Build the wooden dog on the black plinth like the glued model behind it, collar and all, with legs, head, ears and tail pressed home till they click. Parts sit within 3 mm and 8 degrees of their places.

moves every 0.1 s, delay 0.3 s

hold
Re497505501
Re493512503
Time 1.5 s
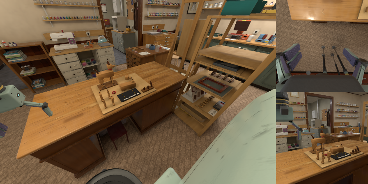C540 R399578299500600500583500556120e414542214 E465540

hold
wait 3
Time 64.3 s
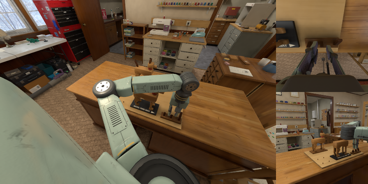C544 R556625329500600500591500459026e467573324 E534545

hold
hold
R500500500500500500474
hold
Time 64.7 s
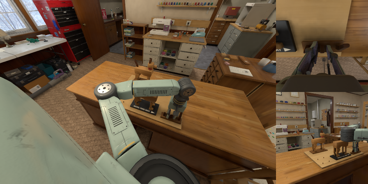C544 R556632329499600500591500458026e466577324 E534545

hold
hold
hold
hold
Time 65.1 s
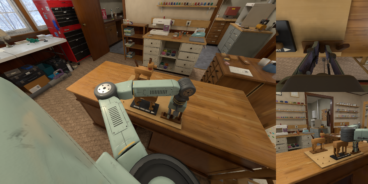C544 R556632329499600500591500458015e466577324 E534545

hold
hold
R500498500
R500491500
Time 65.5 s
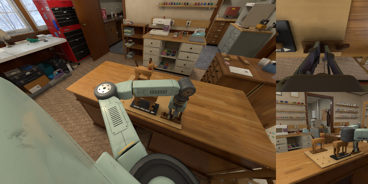C544 R556632329499600500591500458011e466577324 E534545

R500483500
R498471497
R496461495
R492453494e495466493
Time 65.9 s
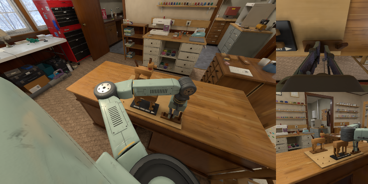C544 R556630329499600500591500458011e466576324 E534545

R489447495500499500500e490456487
R484445498e488461484
R481447503e487464481
R478450512e486464478
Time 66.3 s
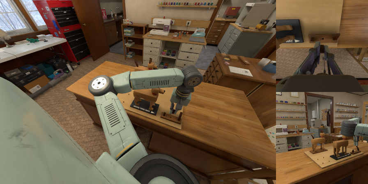C544 R554613327500600500591500458011e465567322 E534545

R475453518500499500500e487474480
R472458526e489486485
R470465532e492493490
R471474537e496495494
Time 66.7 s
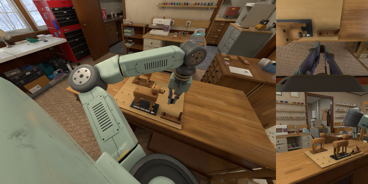C544 R545590330500600500591500459011e460550314 E534545

R471481540500499501500e497497496
R477492534e499494496
R484500526e498490493
R492502514e499491494
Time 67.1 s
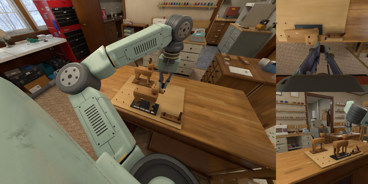C544 R533576344500600500592499460011e456546309 E534545

hold
hold
R500501500
R500502500
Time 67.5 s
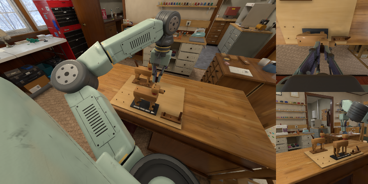C544 R527575353500600500592500460011e455543307 E534545

R500507501
R500511501501500500500
R500511500
R500509500
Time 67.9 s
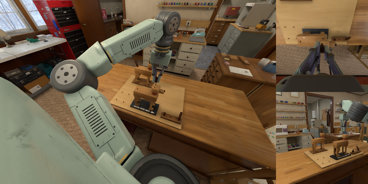C544 R527576353500600500592500460011e455543307 E534545

R501507500
R501507500
R500507500
R500507500
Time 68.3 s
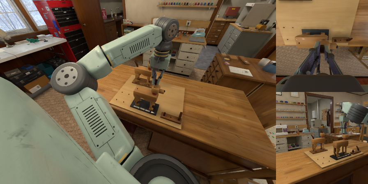C544 R527580353499600501592501460011e454545307 E534545

R500508500
R500510500
hold
hold
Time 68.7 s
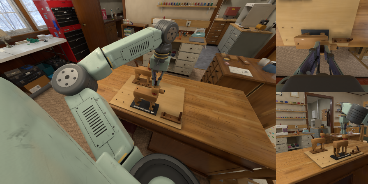C544 R528582353500600501592501460011e454546308 E534545

R500505500
R500501500500500500510
R500500500500500500509
hold
R500499500
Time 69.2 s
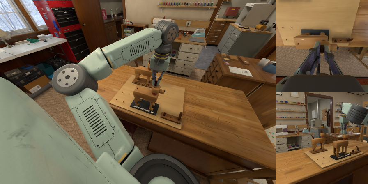C544 R528582353499600501592501460011e454546308 E534545

R500499500
R500494500
R500487500
R500481500
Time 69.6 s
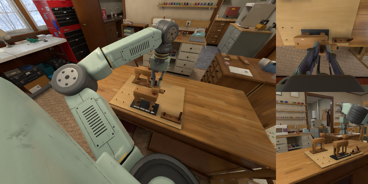C544 R527582353499600501592501460020e454546307 E534545

R500479498501500500506
R499482489
R500488478501500499500
R508497465502501498500e489495486
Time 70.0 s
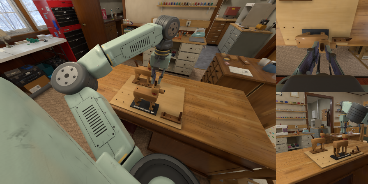C544 R527577353499600501592501460020e455544307 E534545

R517508457504501498500
R525526462505500498500
R529543473506500497500
R526555485506501496500
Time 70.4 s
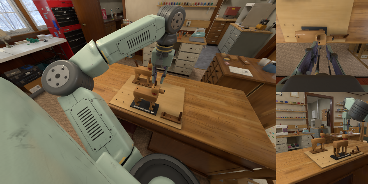C544 R529572344501600504592501460026e452541303 E534545

R521561492506501496500e497519508
R515562496506501496500
R511564498506501497500
R507560499504501497500
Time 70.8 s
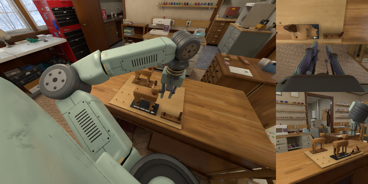C544 R540591331505599514591501459026e450547304 E534545

R504551500503500498500
R501531500502500498500
R500511500
hold
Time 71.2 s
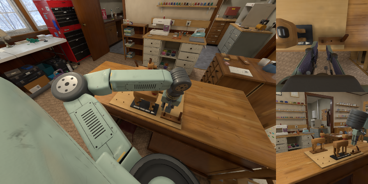C544 R544614331509597521591501458026e449555307 E534545

hold
R501510503
R502520505500501500500
R503523506
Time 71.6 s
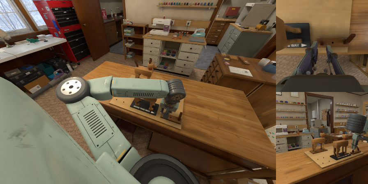C544 R544622330510597522591500458026e448558307 E534545

R502521505500501501474
R501513503
hold
hold
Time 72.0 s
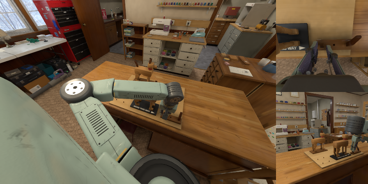C544 R545629332510597522591500458026e449561309 E534545

hold
hold
hold
hold
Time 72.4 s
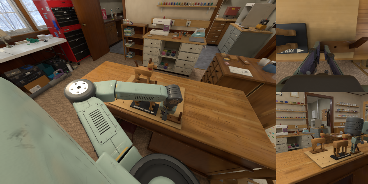C544 R545632333510597522590501457012e450563310 E534545

R500498500
R500492500
R500482500
R500468497
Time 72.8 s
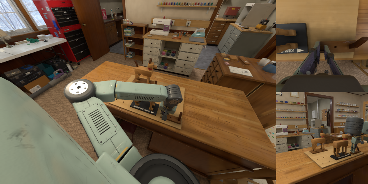C544 R545632333510597522590501457011e450563310 E534545

R500457494
R497448490500499500500
R494442489
R489441493500499500500
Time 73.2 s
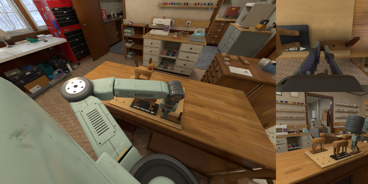C544 R545624332510597522590501457011e450559309 E534545

R484441500
R478446511499499500500
R474450521499498500500
R471457531
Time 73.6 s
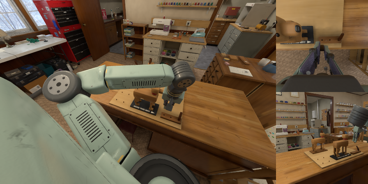C544 R543600329510597523591501458011e447549302 E534545

R472466535500499501500
R476479532
R483490525
R491497514
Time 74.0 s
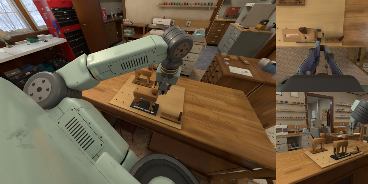C544 R533579336510597522592500460011e444546297 E534545

hold
R499500501
hold
R499502500
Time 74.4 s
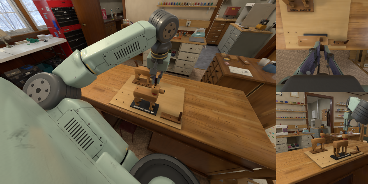C544 R525573347509597522592500460011e444546296 E534545

R500508500
R499514500499499500500
R499515500
R500511500
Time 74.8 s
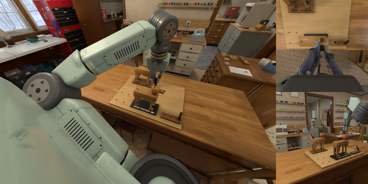C544 R525573347509597522592501460011e444546296 E534545

R500509500
R500508500
R500508500
R500508500
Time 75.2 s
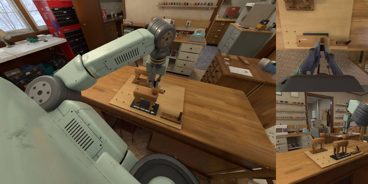C544 R525578347509597522592500461011e443549296 E534545

R500507500
R500508500
R500509500
hold
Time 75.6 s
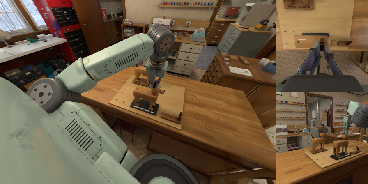C544 R525581347509597522592500461011e442550296 E534545

hold
R500504501499500500500
R499501501500500500510
R499500500500500500509
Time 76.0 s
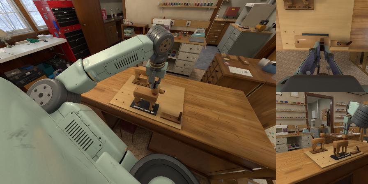C544 R525582347509597523592500461011e441551296 E534545

R500500500
hold
R500498501
R500493500
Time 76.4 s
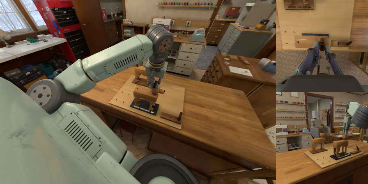C544 R524582347510597523592500461020e441551296 E534545

R500486500
R500480500e505486498
R501477499500500500510
R507479497499500501500
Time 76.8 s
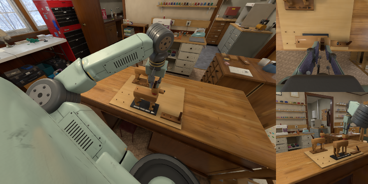C544 R524580347510597523592500461020e441551296 E534545

R516485493498500501500
R528500488497500501500
R538515483495500502500
R542529481493500503500
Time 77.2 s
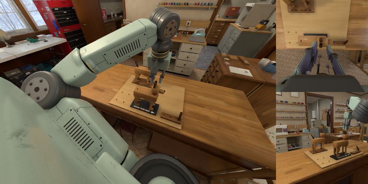C544 R527571346509597522592500461030e444545296 E534545

R541536482492500503500
R539541482491501503500
R537543483491501503500e531504526
R534544484491501503500
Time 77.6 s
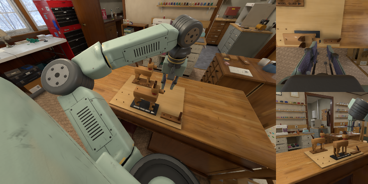C544 R542578339505599514592501461030e453541304 E534545

R532546485491501503500
R530548486492500503500
R527547488494500502500
R520539490496500501500
